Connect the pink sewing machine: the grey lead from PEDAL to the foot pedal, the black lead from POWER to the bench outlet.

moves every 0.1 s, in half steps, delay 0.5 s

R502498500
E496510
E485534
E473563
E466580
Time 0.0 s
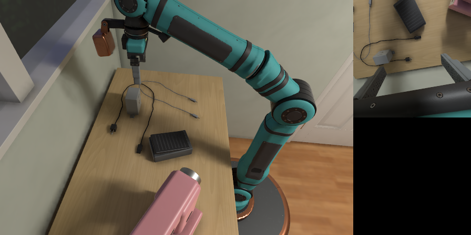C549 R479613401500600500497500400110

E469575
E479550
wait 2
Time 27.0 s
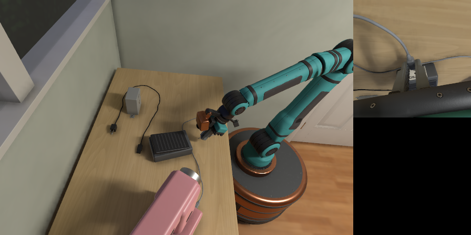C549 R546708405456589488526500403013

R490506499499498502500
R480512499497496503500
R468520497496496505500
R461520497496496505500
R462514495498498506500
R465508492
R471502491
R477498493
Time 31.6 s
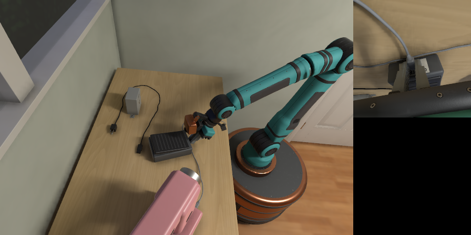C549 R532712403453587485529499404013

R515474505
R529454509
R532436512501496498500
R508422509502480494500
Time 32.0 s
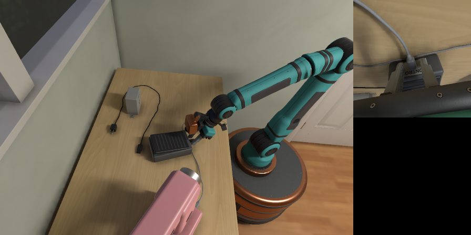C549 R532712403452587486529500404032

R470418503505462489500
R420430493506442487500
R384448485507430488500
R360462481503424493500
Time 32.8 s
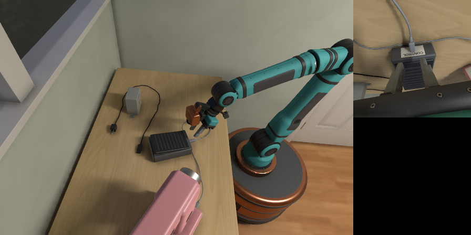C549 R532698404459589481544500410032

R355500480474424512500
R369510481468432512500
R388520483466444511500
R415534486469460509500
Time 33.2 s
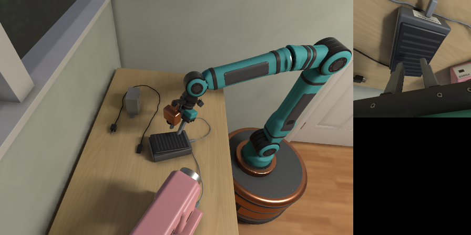C549 R509692401473591467577500436032

R443542491474476505500
R467542495480488503500
R481534496486496501500
hold
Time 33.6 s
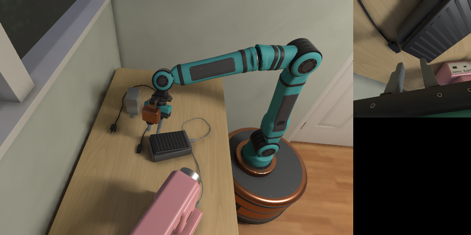C549 R486692398486585449596499473032

hold
R500502500
hold
hold
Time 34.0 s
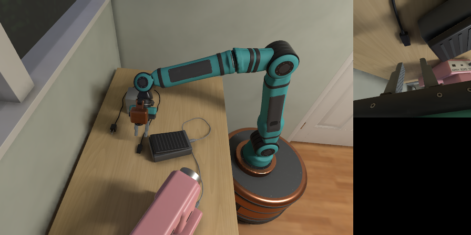C549 R474698396494576435600500491032

hold
hold
hold
hold
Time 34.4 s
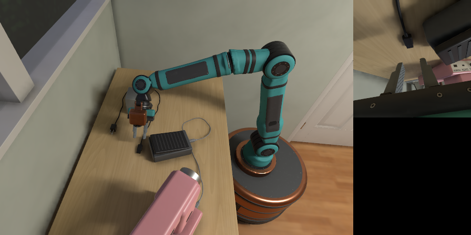C549 R473701396494574433600500491032

R502496502
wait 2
R502512500498494500509
R502528498498488500500
R502550496496482500500
R502564494496480500500
R504562494494484500500
R504554496
R502538498
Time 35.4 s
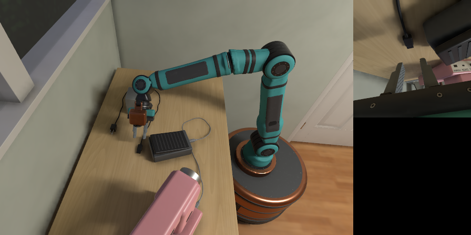C549 R473701396494573432600500492038

R502526500
hold
hold
hold
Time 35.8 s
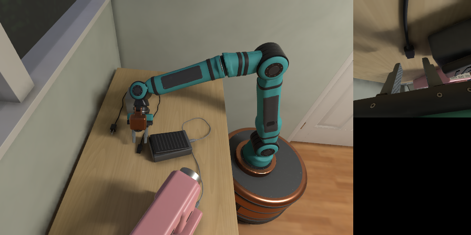C549 R473710395501572431600500501041

hold
hold
R502498500498500500460
hold
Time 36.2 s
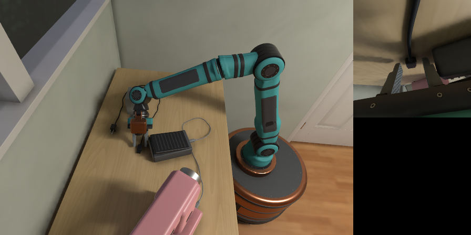C549 R473716395502571430600500503041

hold
hold
R502490500502500500500
R502478502504500500500
R500456500508500500500
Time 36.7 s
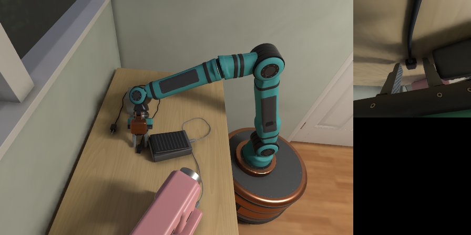C549 R473716395502571430600500503035

R498434500514500500500
R487420482524502501500
R467418453536506501500
R474430421540514501500
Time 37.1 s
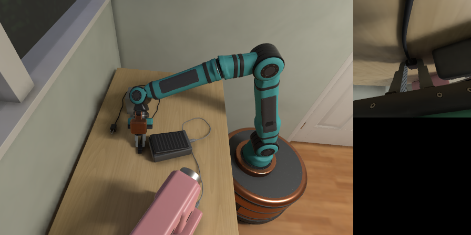C549 R473716395502571429600500503021

R502448392536522501500
R544464382526528500500
R579474382516532502500
R603484391508534501500
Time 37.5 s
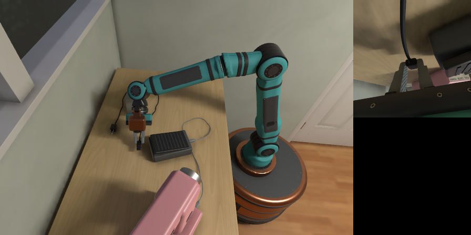C549 R472706394502577436600500502021

R618490402502536502500
R630496416498536500500
R639500433492536502500
R646504451486536504500
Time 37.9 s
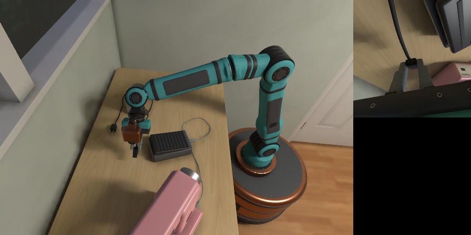C549 R473699378496588452600499491021

R648506465478536509500
R639512473471532513500
R623520477464528518500
R589530476466522517500
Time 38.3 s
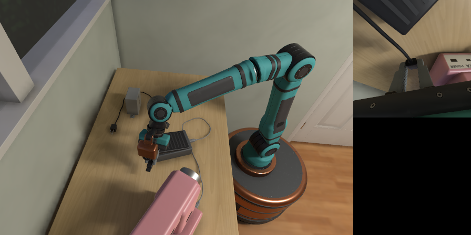C549 R491698362487588455596500472021

R547540473474514514500
R513540471483508510500
R496534474
R493520481495502503500
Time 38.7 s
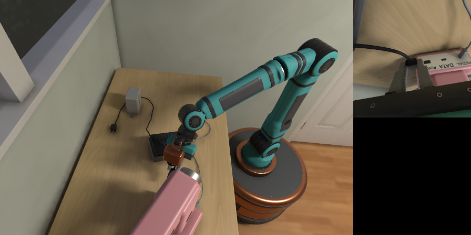C549 R513699356473582449589501454021

R496510490497500502500
R500502496
hold
hold
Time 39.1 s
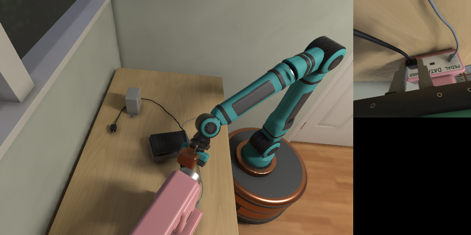C549 R520706351463572441585500447021

hold
hold
hold
R494498490
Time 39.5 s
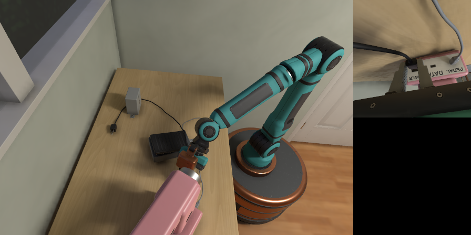C549 R520708349462570440585500447021

R485498479502502499500
R479500471
R478500469
R482498471
R485496476
R489498479
R490496480498500501500
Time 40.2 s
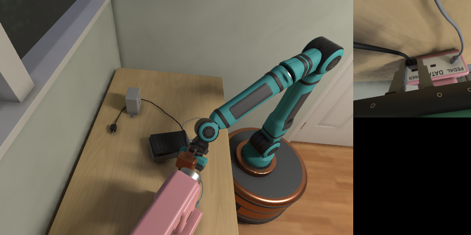C549 R519708348462570440585500447021

R491496482
R489500479
R490500480497500502500
R491502482
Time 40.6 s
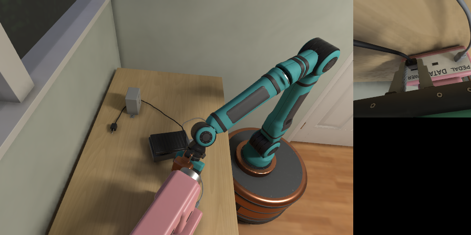C549 R515708343462571441584500446021

R491502482
hold
hold
hold
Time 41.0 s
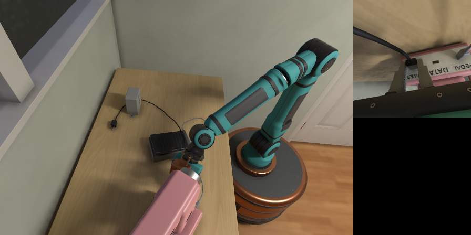C549 R514708341462571441584500446021

hold
R498500494
R501498497
R503498501
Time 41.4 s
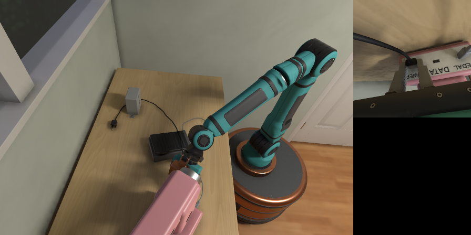C549 R513708340462571440584500446021

R504498502
R504496502
R504496502
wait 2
R504496502500500500533
hold
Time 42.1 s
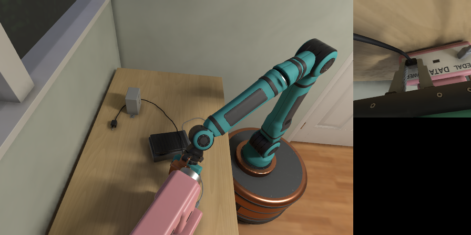C549 R513708340462570440584500446021

hold
hold
R504494507
R509486513
R517470527
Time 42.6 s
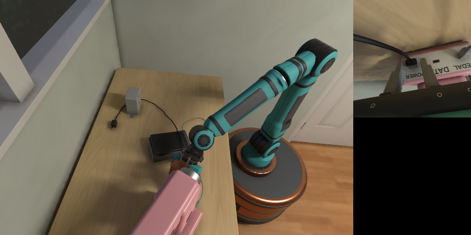C549 R513708340462570440584500446044

R527454542
R520440565503496498500
R498432589512494492500
R465436605523488488500
R431448613532486483500
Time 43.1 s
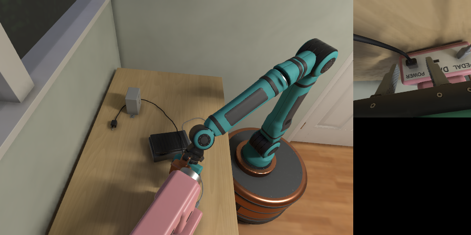C549 R513708340462570440584500446054

R405462615535482481500
R391474615534480483500
R383480612527478488500
R381484611522476491500
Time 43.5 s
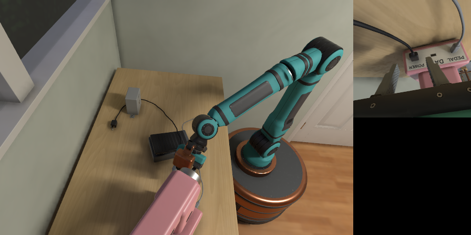C549 R516700349463571440585500447054

R379488611516474492500
R377490610513474495500
R377494609511472496500
R376494607508472499500
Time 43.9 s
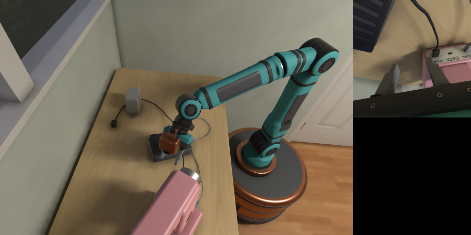C549 R504693366475583451590500455054

R377498605508472500500
R376498606506472499500
R377500606506472499500
R378502606508472499500
